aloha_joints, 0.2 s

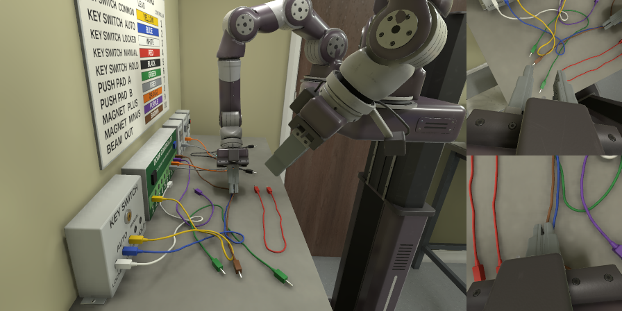R joints -15 55 39 89 -78 -36 -4, 340 18 35, -7 57 -82, 99 10 -2, 3. L joints 63 18 18 135 -111 -38 16, 276 333 260, 46 -34 -82, -58 -82 2, 31. Torso joints 883. Base. Camera 364 727 419, -2 -93 -36, -100 1 4
[1.104, 0.315, 0.312, 2.362, -1.940, -0.657, 0.272, 0.33, -0.260, 0.963, 0.680, 1.554, -1.359, -0.622, -0.063, 0.03, 0.883, 0.000, 0.000, 0.000]

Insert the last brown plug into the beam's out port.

[1.104, 0.313, 0.313, 2.364, -1.939, -0.657, 0.271, 0.33, -0.214, 0.883, 0.699, 1.640, -1.412, -0.624, -0.103, 0.00, 0.883, 0.000, 0.000, 0.000]
